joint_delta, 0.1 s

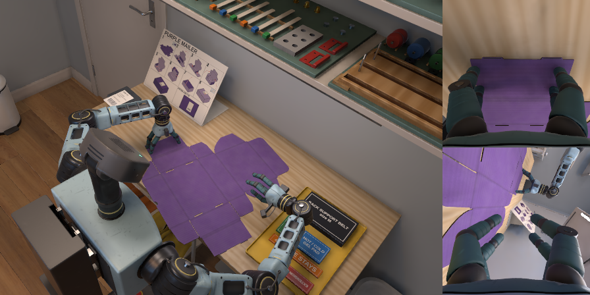R joints 50 30 -41 64 -59 74 82, 578 -78 910, 3 97 -26, -30 26 92, 45, tips 19 -30 131, 19 30 131, -19 30 131, -19 -30 131. L joints 59 60 -62 83 -105 89 7, 511 384 794, 0 1 -100, 97 -22 0, 112, tips 19 67 131, 19 -66 131, -19 -66 131, -19 68 130. Torso joints 612. Base. Camera -184 -556 2031, 52 45 -73, 72 -69 8

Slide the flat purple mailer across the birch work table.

R497495498490498499491500t500500500i500500500m500500500r500500500 L446595507615529468565500t500498501i500500500m500500500r500497502 B500500500
